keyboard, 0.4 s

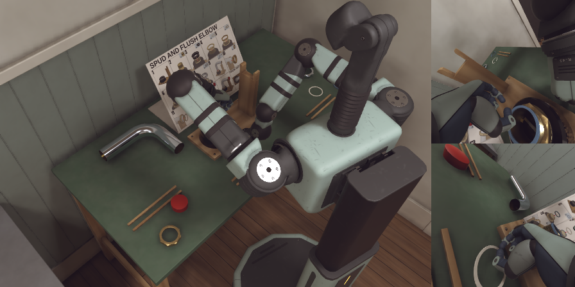R 54 1212 893, 0 100 -1, -94 1 35, 0, tips 15 31 90, 16 44 92, 5 38 55, -8 35 49. L 20 1102 1011, 2 100 -7, -82 -3 -57, 6, tips 15 -26 90, 15 -53 91, 6 -37 62, -8 -34 55. Base. Camera 2013, 0 79 62, 100 0 0

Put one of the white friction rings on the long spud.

R> d1 r11
